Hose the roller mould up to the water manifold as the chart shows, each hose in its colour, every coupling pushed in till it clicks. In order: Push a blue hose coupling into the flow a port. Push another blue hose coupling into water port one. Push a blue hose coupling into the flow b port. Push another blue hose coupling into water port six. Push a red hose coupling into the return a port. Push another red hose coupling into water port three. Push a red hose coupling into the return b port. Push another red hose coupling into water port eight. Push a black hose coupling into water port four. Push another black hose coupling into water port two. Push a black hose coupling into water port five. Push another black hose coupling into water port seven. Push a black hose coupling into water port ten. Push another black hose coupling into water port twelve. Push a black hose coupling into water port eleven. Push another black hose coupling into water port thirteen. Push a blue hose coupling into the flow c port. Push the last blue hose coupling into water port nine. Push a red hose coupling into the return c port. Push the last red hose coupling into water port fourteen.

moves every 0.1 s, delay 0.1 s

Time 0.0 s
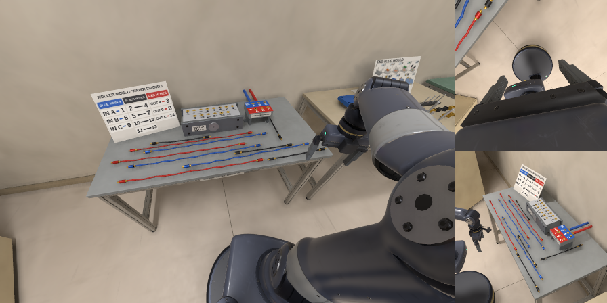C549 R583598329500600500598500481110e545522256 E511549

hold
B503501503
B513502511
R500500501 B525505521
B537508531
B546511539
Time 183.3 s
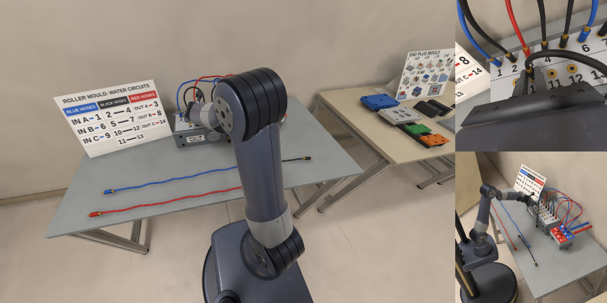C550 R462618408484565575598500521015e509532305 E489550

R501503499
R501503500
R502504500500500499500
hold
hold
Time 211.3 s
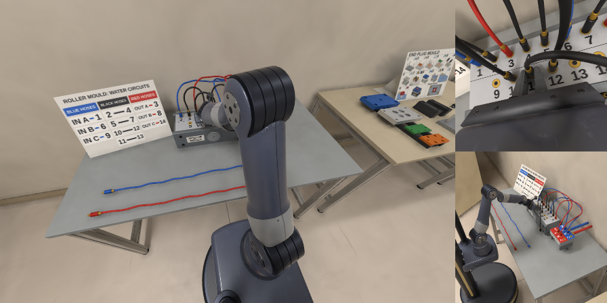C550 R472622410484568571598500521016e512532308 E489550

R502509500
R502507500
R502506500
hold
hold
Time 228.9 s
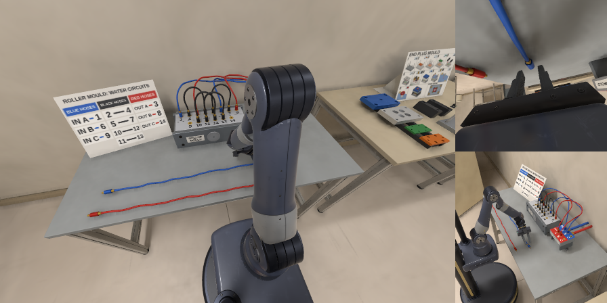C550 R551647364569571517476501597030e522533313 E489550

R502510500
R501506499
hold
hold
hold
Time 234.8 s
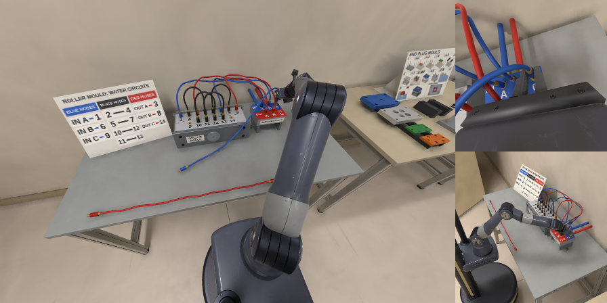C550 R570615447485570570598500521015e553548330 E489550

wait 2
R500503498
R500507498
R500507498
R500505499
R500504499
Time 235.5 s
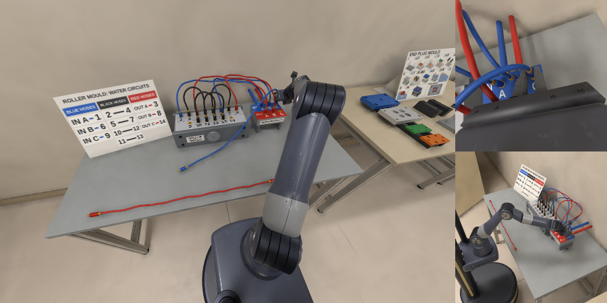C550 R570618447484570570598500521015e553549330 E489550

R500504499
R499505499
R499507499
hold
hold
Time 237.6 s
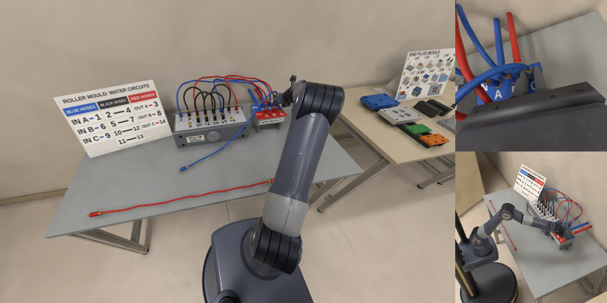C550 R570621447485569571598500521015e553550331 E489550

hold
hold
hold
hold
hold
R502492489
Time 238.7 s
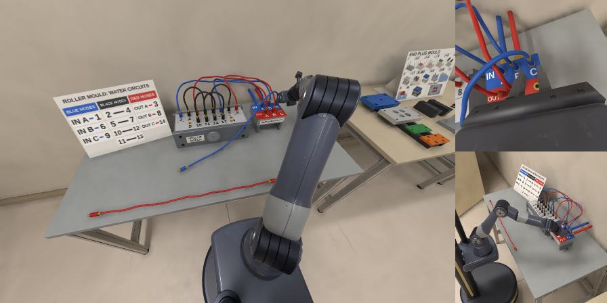C550 R573610433488573568598500518025e551538317 E489550

R501463462485511498500
R493467461484512499500
R480478462484513500500
R467490464484513500500
R459501469484512501500
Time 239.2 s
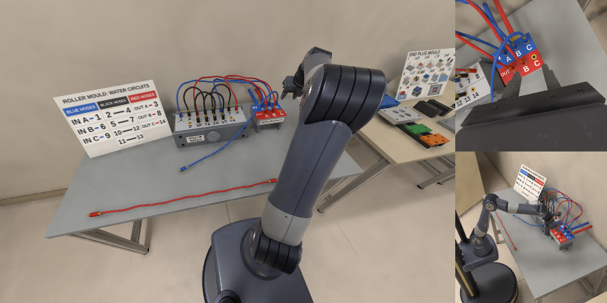C550 R568594413502588547600500496046e542530305 E489550

R455508473484513502500
R454512477484513503500
R453514478484512503500
R453514478485512504500
R453514477485512505500
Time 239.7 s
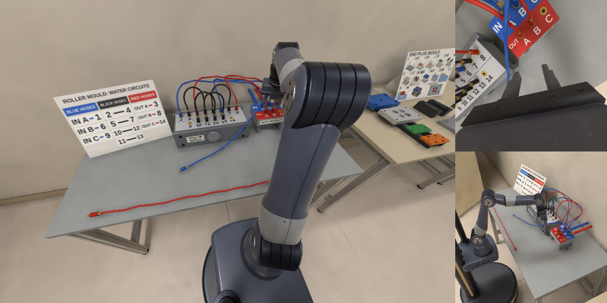C550 R544599399505598519596500473046e534529305 E489550

R454513477485512506500
R454513478486512506500
R454513478486512507500
R454513478486512508500
R454513478486512508500
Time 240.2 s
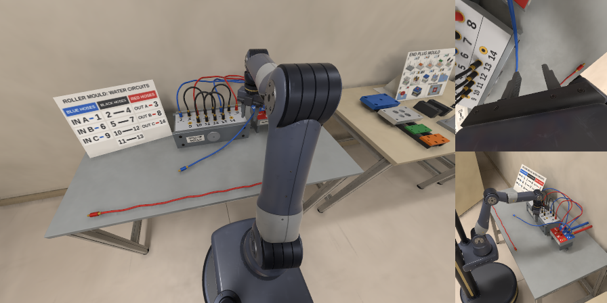C550 R519606387496600492588500452046e528531310 E489550

R454514477487512509500
R454513478488512510500
R453513478488512511500
R454514477488512511500
R454514477489512511500
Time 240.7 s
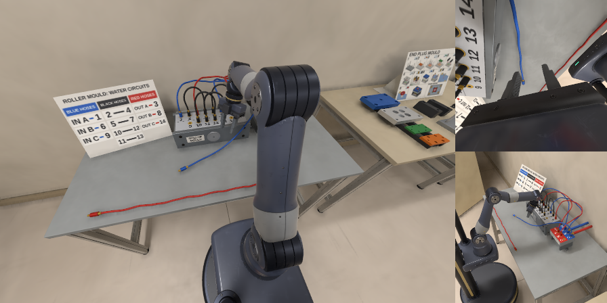C550 R494614375475593472575500434046e523534313 E489550

R455515479490513512500
R455518479490513513500
R458524480491512513500
R463528482492512513500
R473530487494510511500
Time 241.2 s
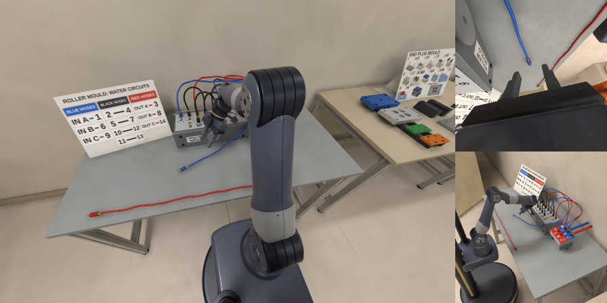C550 R470625364450578464558500419046e519536316 E489550

R483528492496507508500
R491521496498504504500
R495514497499502502500
R498507498
hold
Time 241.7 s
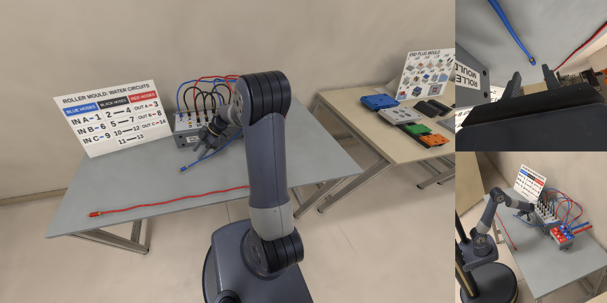C550 R463636360439571464550500414046e517539321 E489550

hold
hold
hold
R501500500
R502500500
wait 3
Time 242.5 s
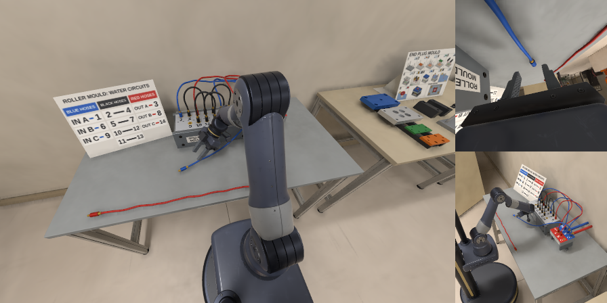C550 R463637361439571464550500414046e517539321 E489550

R493502495500499500484
R484506489
R476510484500498500500
R472512482500497500500
R473517482500497500500
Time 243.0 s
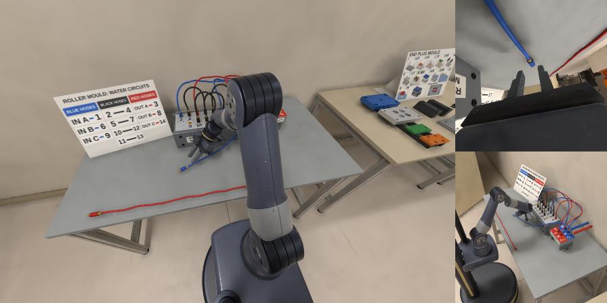C550 R453641355440571462553500415030e511541321 E489550

R479521485500498500500
R487519491
R494515496
R499510499
R500506499
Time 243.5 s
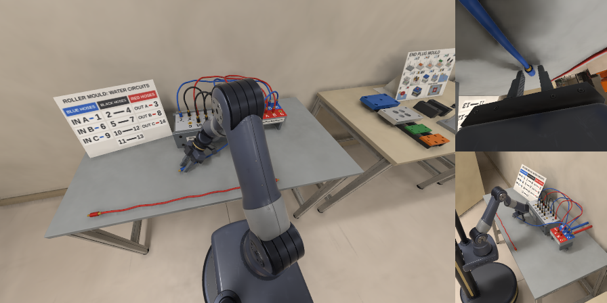C550 R446650350441571461555499416030e506545324 E489550

hold
R501502499500499500500
R501502499500499500470
hold
hold
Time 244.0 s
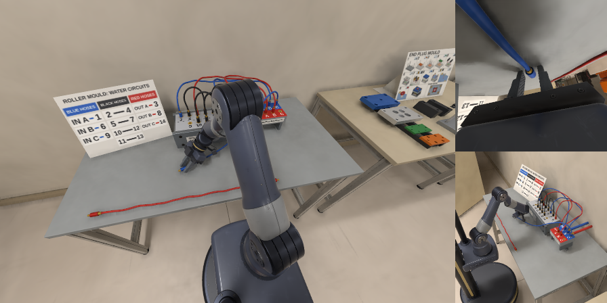C550 R446650351441570461555501417020e506545324 E489550

hold
hold
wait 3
R501490498500499498500
R501478498501498497500
R500467499504495495500
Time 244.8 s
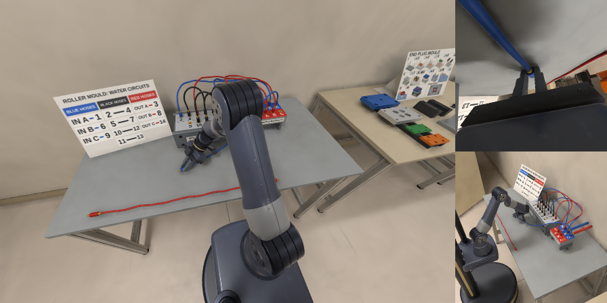C550 R446647350442571461556500417015e506543321 E489550

R501464499506492492500
R501462500508490489500
R501462501510489489500
R502463501510489489500
R502464502510489490500
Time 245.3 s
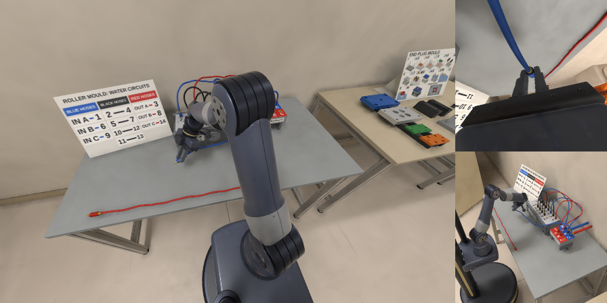C550 R447628351462585464569500427015e507535309 E489550

R502464503511488490500
R503464504511488490500
R504463505512489491500
R504465506512489492500
R505464507512488492500
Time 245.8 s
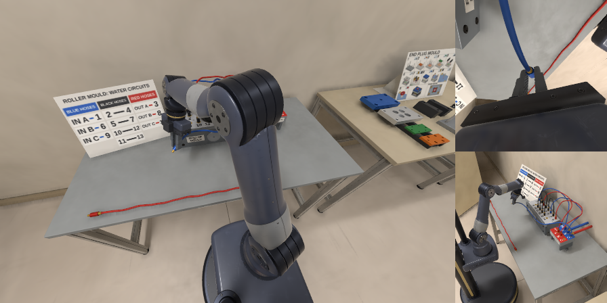C550 R448609353484596478582500443015e507531300 E489550

R506465508513489492500
R506466509513489493500
R507466510513489494500
R508467512514489494500
R508466512514489495500
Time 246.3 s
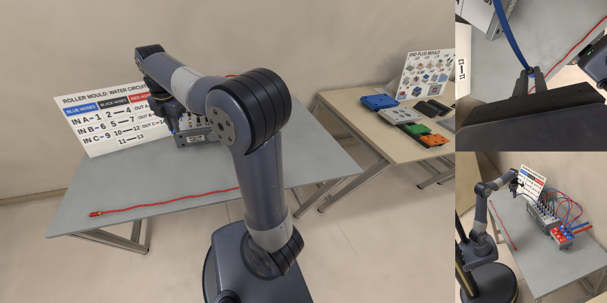C550 R451590358500600500593500462015e508529295 E489550

R507466512514489495500
R508467513514489496500
R508468514515488496500
R508468515515488497500
R506470518515489498500
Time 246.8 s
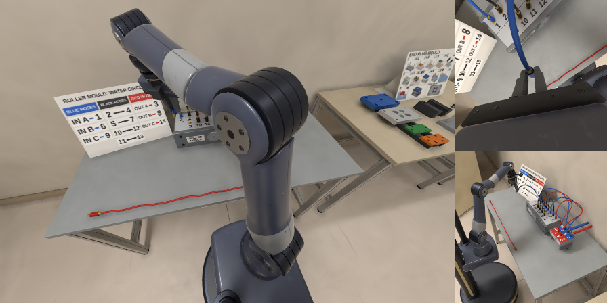C550 R454572365505596528599500483015e512526289 E489550

R505474523515489499500
R503482529515489499500
R502490532515489499500
R499500534515489500500
R497508533515489502500
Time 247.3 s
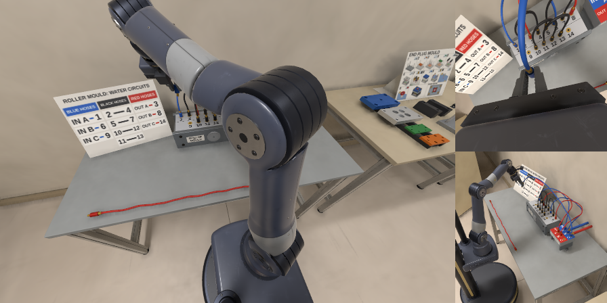C550 R456563380498585553600499504015e514525288 E489550

R495515534515489502500
R494520536514489502500
R493526540509493502500
R492529541504497502500
R492534541502499501500
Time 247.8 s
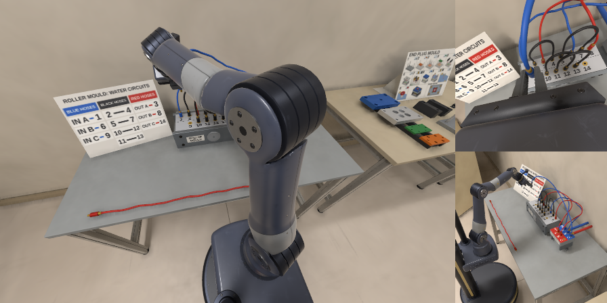C550 R452573400486571569598500520015e512528295 E489550

R493538535
R497544520
R500548503
R504550488
R505548480
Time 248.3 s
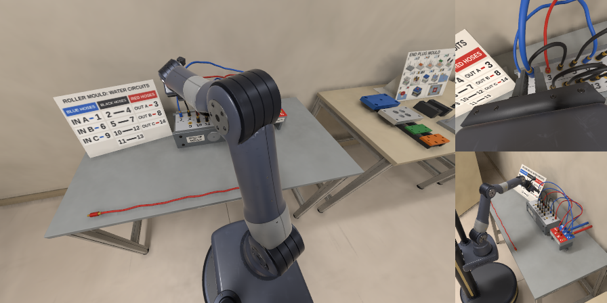C550 R449596412485570570598500521015e506533304 E489550

R505540482
R504533488
R503522494
R502514497
R501506499
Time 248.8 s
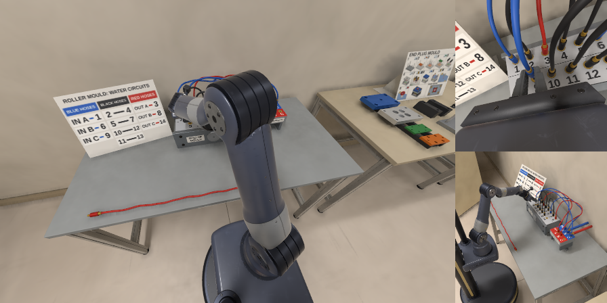C550 R451614405485570570598500521015e505533305 E489550

R501502500
hold
hold
hold
hold
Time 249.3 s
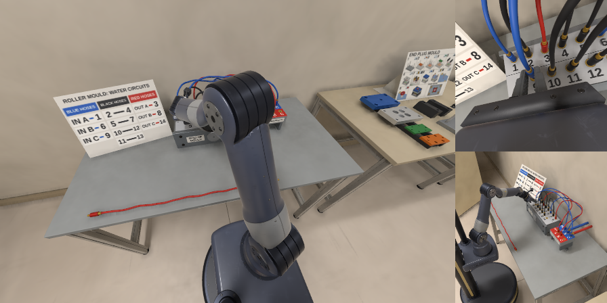C550 R451616405485570570598500521015e505534305 E489550

hold
R501502499
R501505498
R500506499
R501505499
R501505499
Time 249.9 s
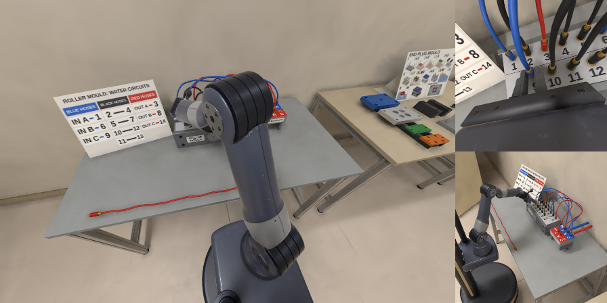C550 R451618405485570570598500521015e504534306 E489550

R501504499
R501505500
R501506499
hold
R501505499
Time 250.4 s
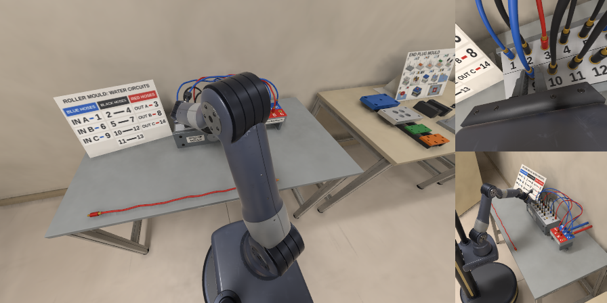C550 R451620405485569571598500521015e503535307 E489550

hold
hold
R501507499
R501512499
R501515499
R501516499
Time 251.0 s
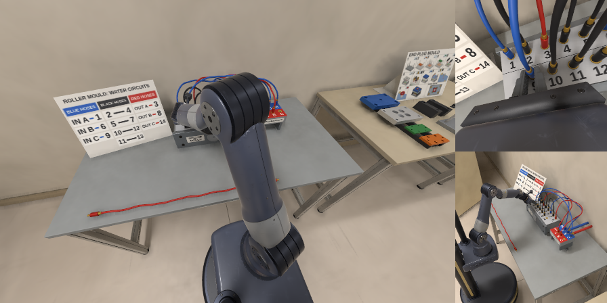C550 R451621405485568571598500521015e503535308 E489550

R501513499
R501512499
R501509499
R501507499
R501506499
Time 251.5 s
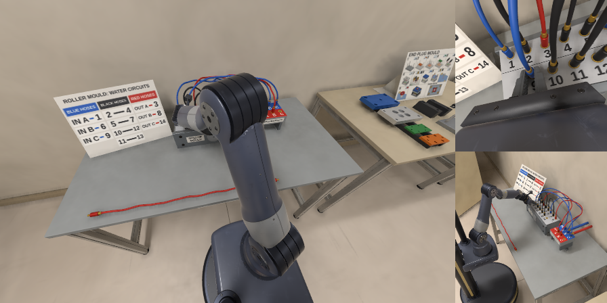C550 R451622405485568572598500521015e503535307 E489550

hold
hold
R501503499
R501501499498500500510
R501500499
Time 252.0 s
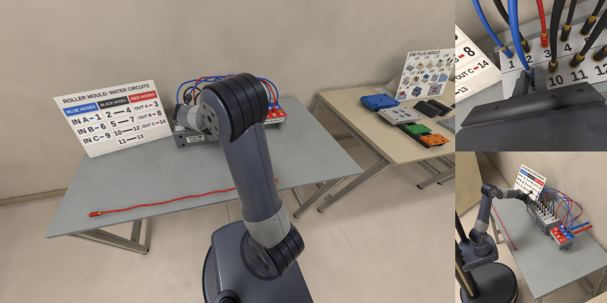C550 R451621405485569571598500521015e503535307 E489550

hold
hold
hold
hold
R503493490
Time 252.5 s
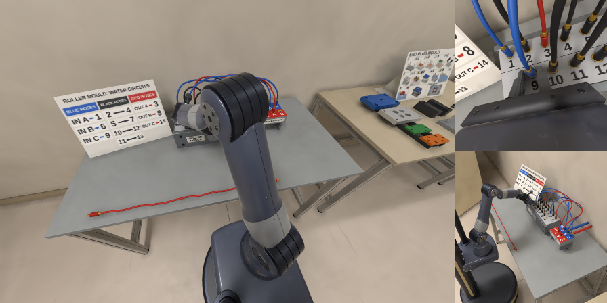C550 R451622405485570570598500521025e503535307 E489550

R505485480499499500500
R507475470498498499500
R508471466496497499500
R508469467492493498500
R508470471489489496521
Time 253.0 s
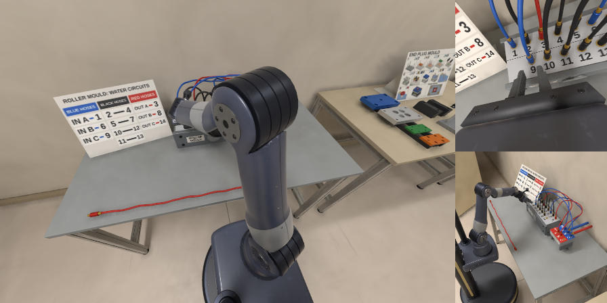C550 R454609390483575564596500526025e512527294 E489550

R507472474487487495500
R507474475486487495500
R512477473486487495500
R517482473487486494500
R523489474487486493500
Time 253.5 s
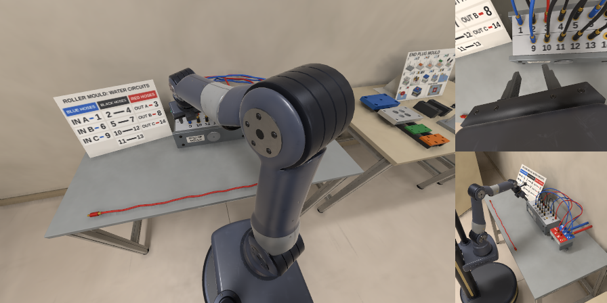C550 R460596376478589540587500549046e520524286 E489550

R527496475487487492500
R530502477488487492500
R531506479489487491500
R532510481489487490500
R532512483489487490500
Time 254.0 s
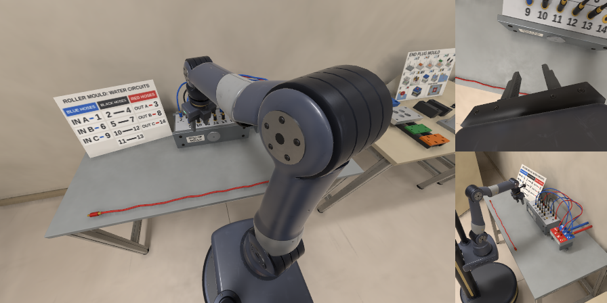C550 R475598364486598515572500569046e524523283 E489550

R532513484490487489500
R532514483490487488500
R532514483491487488500
R532513484492487488500
R532513483492487488500
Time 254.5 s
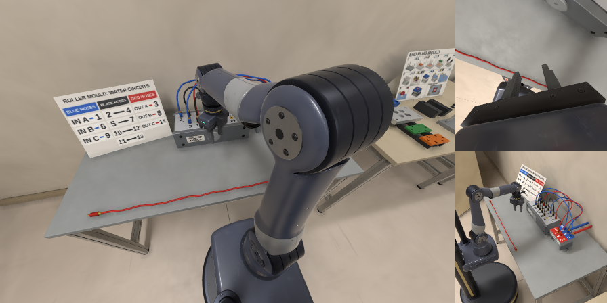C550 R492605355505600497553500585046e525523284 E489550

R532513483493488487500
R531513483494488487500
R531513484494487487500
R531513484495487487500
R531513483496487486500
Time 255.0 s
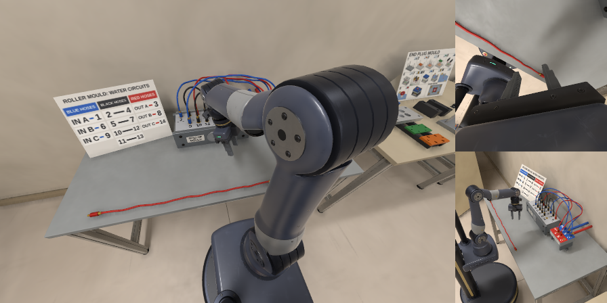C550 R509613346531595490531500595046e525523283 E489550

R530513484496487486500
R531515484497487486500
R530517485498487486500
R528519485498487486500
R525522487499487486500
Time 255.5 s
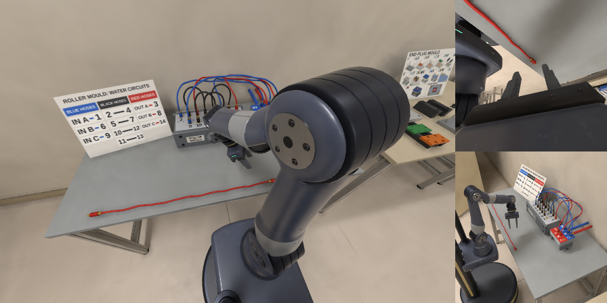C550 R525622338556583496507500600046e525523281 E489550

R523525488500487487500
R518526490500489489500
R512524493500492492500
R507519496501496495500
R505512498
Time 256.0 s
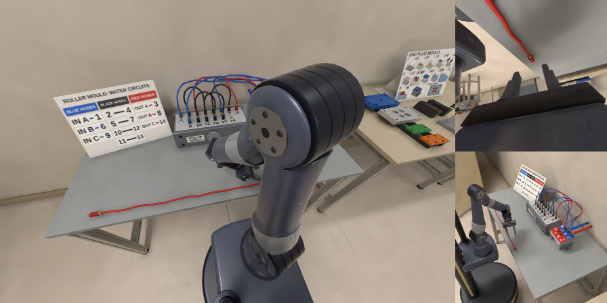C550 R534635333570571507490500599046e519524288 E489550

R502506499500500500500
R501502499
hold
R501500500
hold
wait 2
